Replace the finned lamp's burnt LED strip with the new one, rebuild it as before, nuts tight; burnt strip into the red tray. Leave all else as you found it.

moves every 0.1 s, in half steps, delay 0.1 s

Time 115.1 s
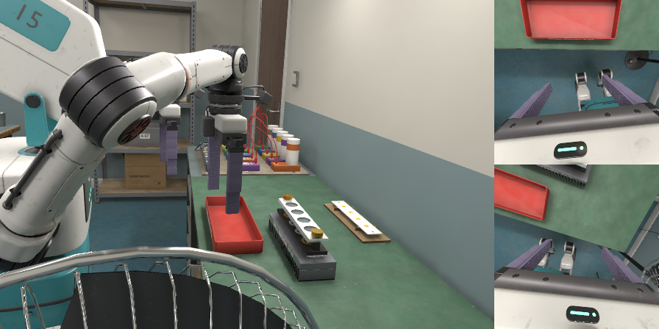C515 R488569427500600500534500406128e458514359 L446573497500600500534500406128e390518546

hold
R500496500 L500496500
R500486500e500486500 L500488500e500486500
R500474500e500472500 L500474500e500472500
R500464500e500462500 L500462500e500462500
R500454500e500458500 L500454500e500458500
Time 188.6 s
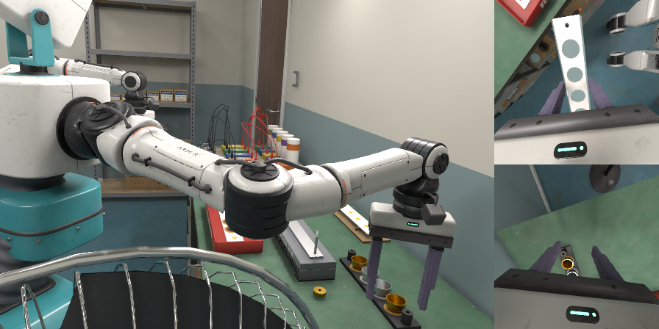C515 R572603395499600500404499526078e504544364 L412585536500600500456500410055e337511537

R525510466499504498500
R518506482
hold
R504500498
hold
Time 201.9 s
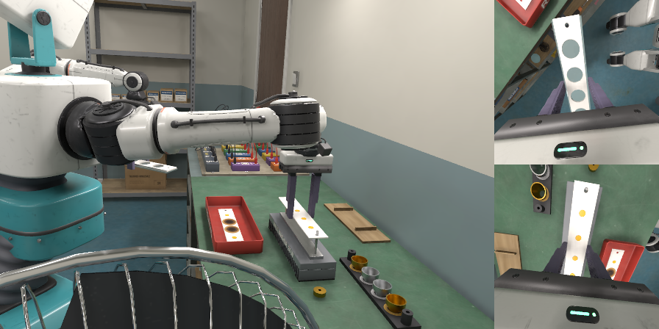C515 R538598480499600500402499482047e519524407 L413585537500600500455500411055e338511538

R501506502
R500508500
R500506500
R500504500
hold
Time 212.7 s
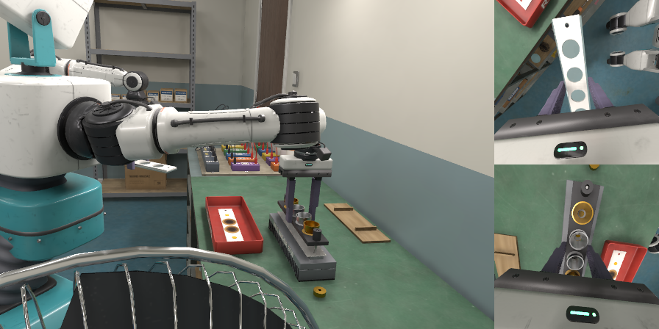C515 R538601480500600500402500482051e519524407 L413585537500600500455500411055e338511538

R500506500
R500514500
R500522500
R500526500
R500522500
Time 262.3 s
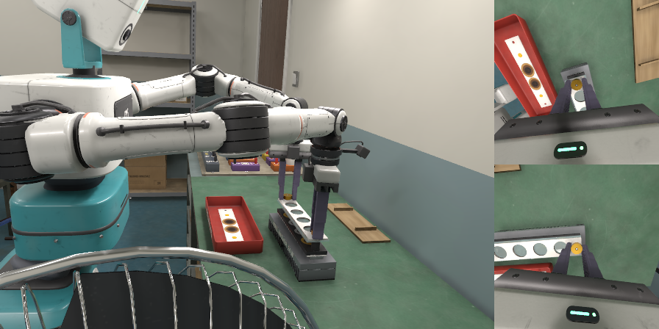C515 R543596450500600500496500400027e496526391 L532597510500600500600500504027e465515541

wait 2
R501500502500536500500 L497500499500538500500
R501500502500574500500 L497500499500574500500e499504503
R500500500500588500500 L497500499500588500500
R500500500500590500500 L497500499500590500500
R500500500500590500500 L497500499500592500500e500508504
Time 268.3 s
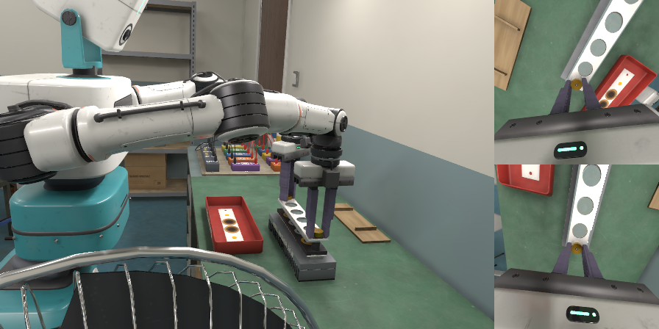C515 R544597449500600500597500524027e495519393 L532597510500600500434500425027e465521543

R500500500500500500510
R500500500500500500508
hold
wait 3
R501500502502484499500
R500498504502444499500
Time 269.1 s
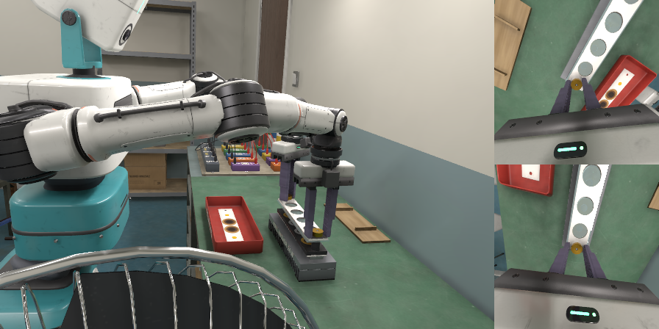C515 R543597449500600500597500524035e495519393 L532597510500600500434500425027e465521543

R499498503500410500500
R501500502500396500500
R501500502500396500500
R500500500499396498500
R500500500499396498500
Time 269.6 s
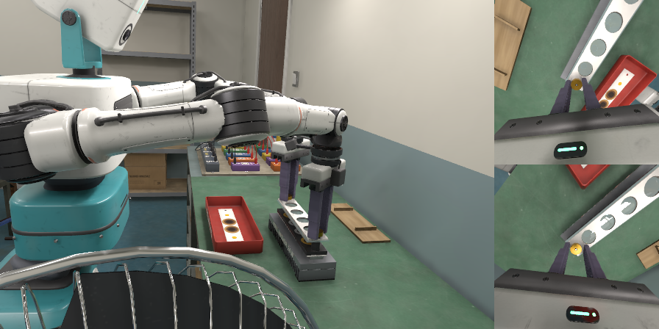C515 R544596450500600501553499585035e496521392 L532597510500600500434500425027e465521543

R500500500500396500500
R500500500500396500500
R502502499499394498500
R500502500499394498500
R500500500500396500500
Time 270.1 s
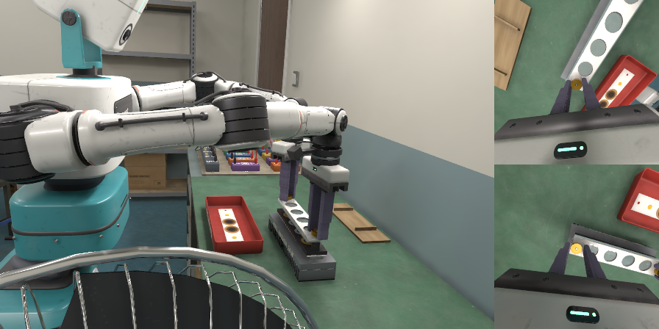C515 R544596450501600501458500591035e496523391 L532597510500600500434500425027e465521543

R500498500500396500500
R500500500499396498500
R500500500497396499500
R500500500498396501500
R500500500500396500500
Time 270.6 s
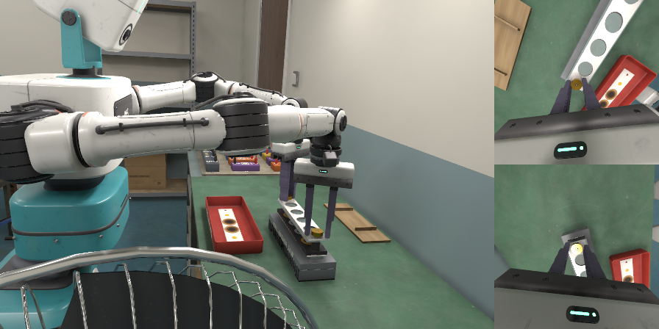C515 R544596450501600500401501515035e496525391 L532597510500600500434500425027e465521543

R500500500500396500500
R500500500500396500500
R500500500500396500500
R500500500499394498500
R500500500499394498500
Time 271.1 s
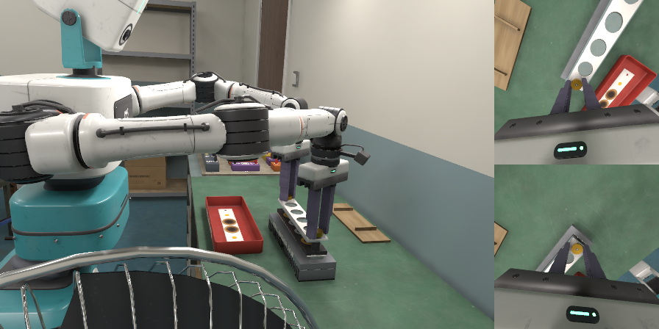C515 R544596450500600501433501426035e496526391 L532597510500600500434500425027e465521543

R500502500498396501500e497496504
R500502500498396501500
R500498500500396500500
R500500500499396498500
R500500500499412498500
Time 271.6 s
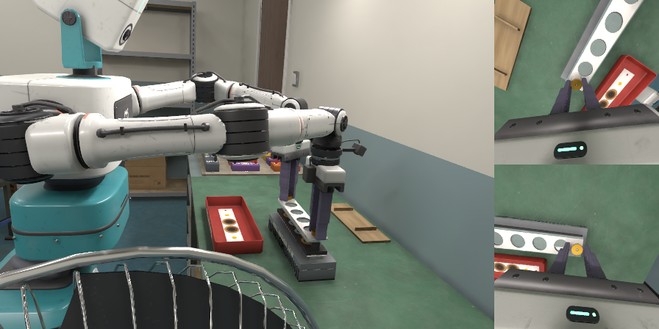C515 R544596450500600501526500403035e496526391 L532597510500600500434500425027e465521543

R500500500500452500500
hold
hold
R500500500500500500484
hold
hold
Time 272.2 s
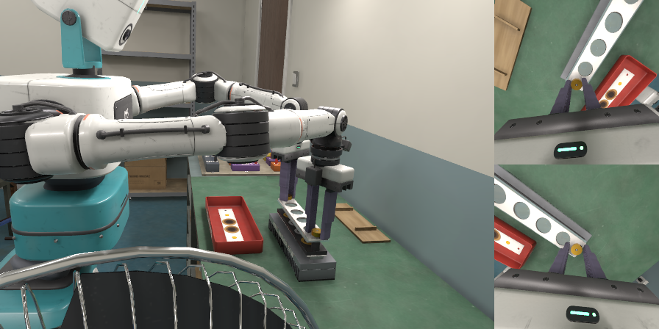C515 R544596450501600501562500422035e497527391 L532597510500600500434500425027e465521543

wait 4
R500500500500500500490
hold
hold
R500500500500538500500
R500500500500576500500
R498500501500590500500
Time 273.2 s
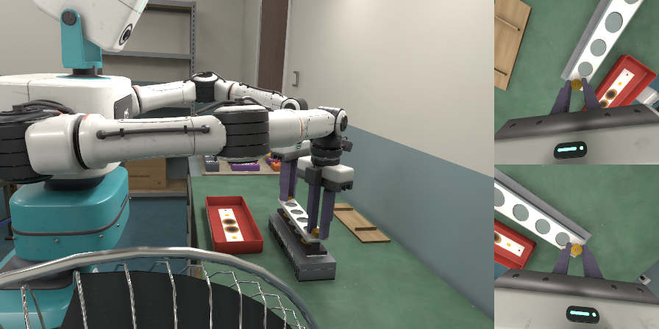C515 R544596450501600501553500415027e497527391 L532597510500600500434500425027e465521543

R498500501501590502500
R498500501501590502500
R499500503501586502500
R499500503501566502500
R499500503502542499500
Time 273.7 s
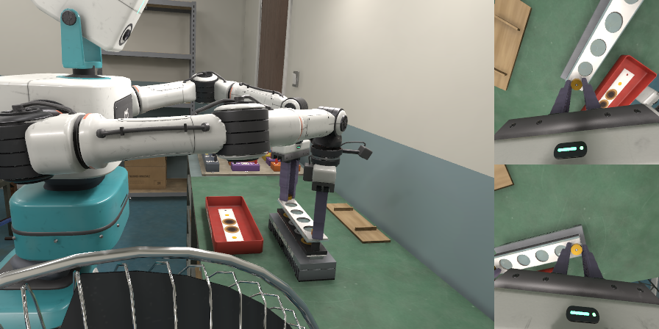C515 R544596450501600500472500404027e496526391 L532597510500600500434500425027e465521543

R499500503502532499500
R499500503500530500500
R499500503503530501500
R499500503503534501500
R499500503502554499500
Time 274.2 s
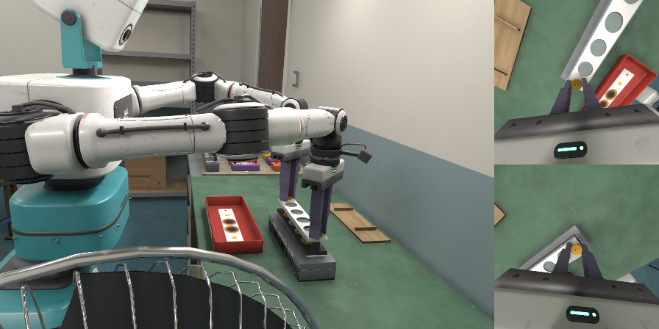C515 R544596449501600500441500419027e496526391 L532597510500600500434500425027e465521543

R500500504502576499500
R500500504502588499500
R500500504503590501500
R500500504503590501500
R500500504502590499500e499488503
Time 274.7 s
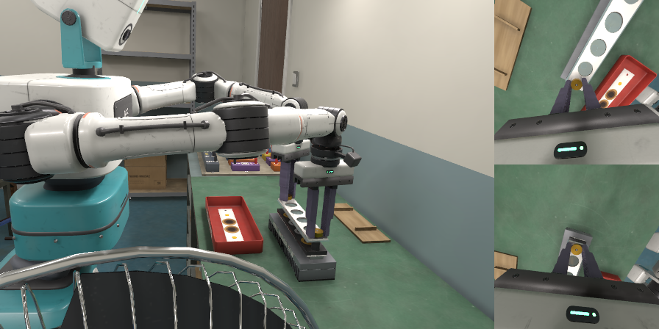C515 R543596449500600500403500475027e496526391 L532597510500600500434500425027e465521543

R500500504502590499500
R502502504502586499500
R503500505502566499500
R503500505502542499500
R503500505502532499500
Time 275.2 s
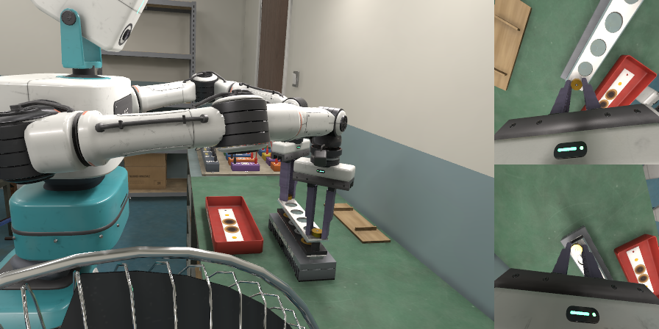C515 R543596449500600500414500550027e496524391 L532597510500600500434500425027e465521543

R503500505502530499500
R503502505502530499500
R503502505502534499500
R503502505502554499500
R502502504502576499500
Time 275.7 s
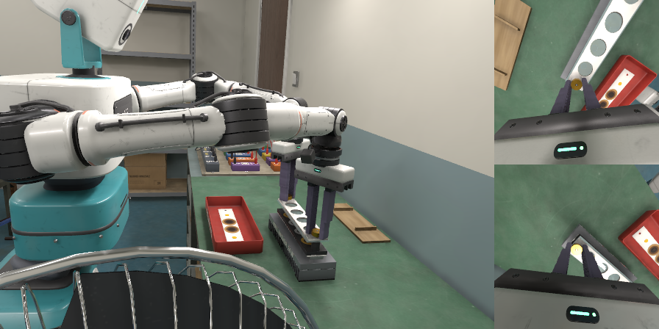C515 R543596449500600500433500574027e496523392 L532597510500600500434500425027e465521543

R504502503502588499500
R504502503502592499500
R504502503502592499500
R501502502502586499500
R499502503500566500500
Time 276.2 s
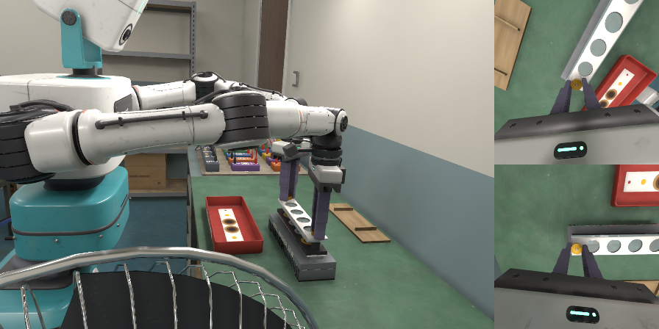C515 R544596450500600500506500600026e496522392 L532597510500600500434500425027e465521543

R499502503500544500500
R500500500500484500500
hold
hold
hold
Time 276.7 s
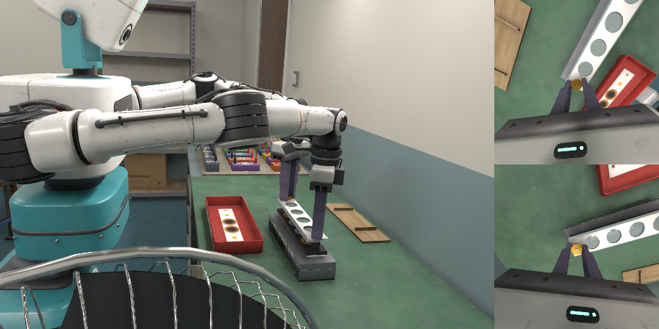C515 R543596450501600500525500597026e496522392 L532597510500600500434500425027e465521543

hold
R500500500500530500500 L500500500500532500500
R500500500502562499500 L500500500500566500500
R500500500502580499500 L500500500500578500500
R502500499500578500500 L500500500500574500500e500502500
R500500500500548500500 L500500500500546500500
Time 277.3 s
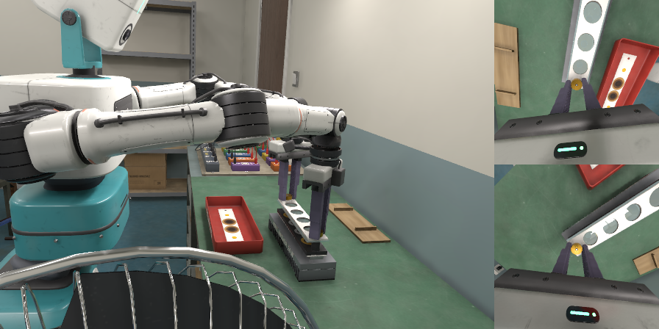C515 R544597450501600500558499582027e496521391 L532597510500600500411500455027e465522543

L500500500500518500500
R501500502500502500500
L500500500500504500490
hold
hold
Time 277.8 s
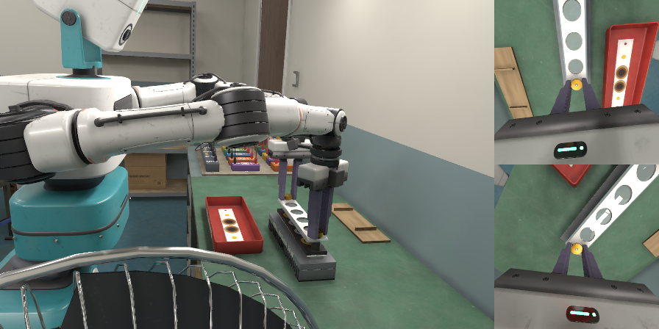C515 R544597450501600500574499568026e496521392 L532597510500600500404500473026e465522543

R501500502500500500524 L500500500500502500524
hold
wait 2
R500500500
hold
R499498498
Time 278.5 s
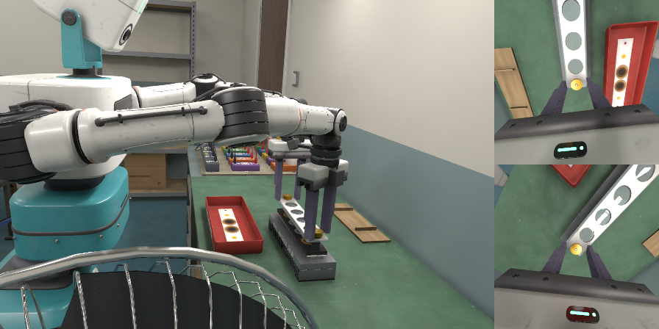C515 R544597450501600500574499568050e496521392 L532597510500600500403500474050e465522543

R500490500 L500494500
R500480500 L500484500
R497466499500496500500 L497470499500498500500
R492456497501490502500 L493460499500496500500
R480456497501474502500 L480458497500494500500
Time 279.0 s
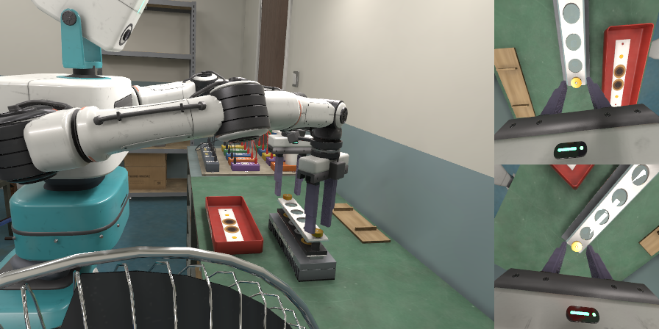C515 R543591450501600500572499569050e495519392 L532592510500600500404500473050e465521543

R468464494500458500500 L469462496500488500500
R454468490500440500500 L456464494500482500500e475472522
R447468489500428500500 L447464489501480502500
R449470488500432500500 L447468489501480502500
R457476491498442501500 L455474492500482500500
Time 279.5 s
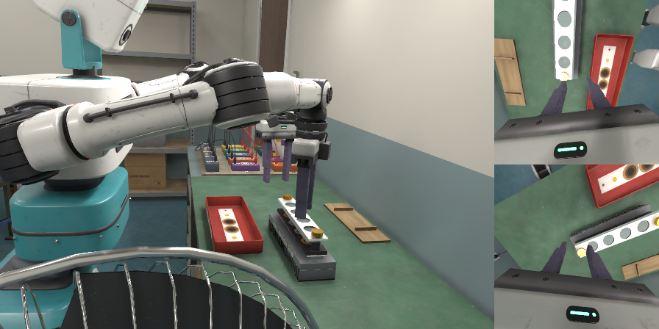C515 R532581447501600501529499596050e494512383 L521582508500600500408500460050e459514549

R470484495498458501500 L470482495500488500500
R482490496501476502500 L482490496499492503500
R492496497501490502500 L492494497
L497498499
hold
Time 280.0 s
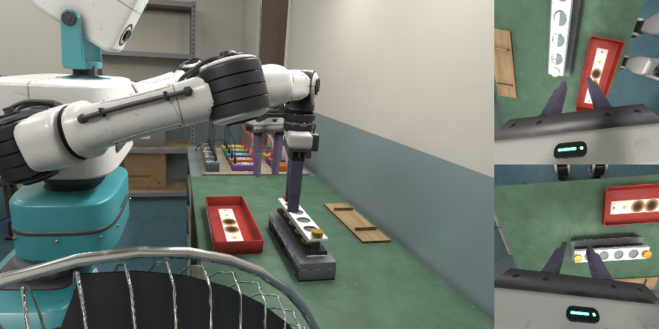C515 R526578446501600501502499600050e494510378 L515578507500600500412500452050e455512552

hold
hold
hold
hold
hold
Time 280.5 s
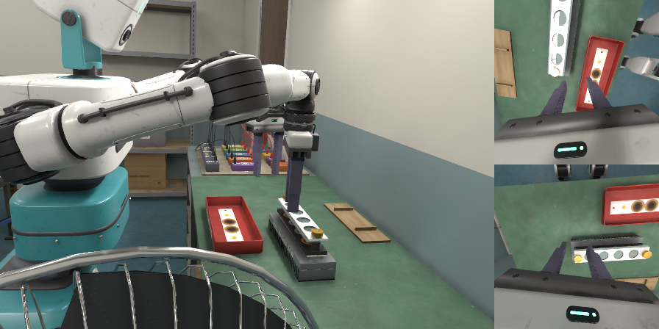C515 R526578446500600501502499600050e494510378 L515578507500600500412500452050e455512552

hold
hold
hold
hold
hold
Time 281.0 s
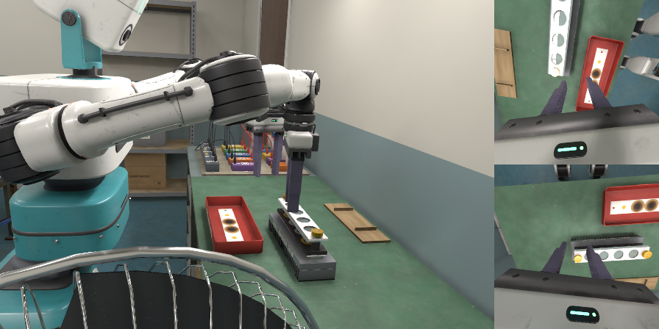C515 R526578446500600501502499600050e494510378 L515578507500600500412500452050e455512552

done
